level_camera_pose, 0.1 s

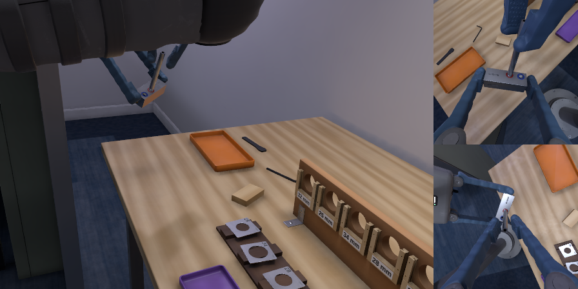R -100 167 805, -31 88 35, 95 29 11, 21. L -140 240 846, 59 79 -16, -47 18 -87, 79. Camera 471, 2 40 92, 100 -4 0
R475542451469588535595529511021 L465560461559579484453518413079

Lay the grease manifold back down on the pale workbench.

R475542451468588535577545456021 L465560461559579484453518413069
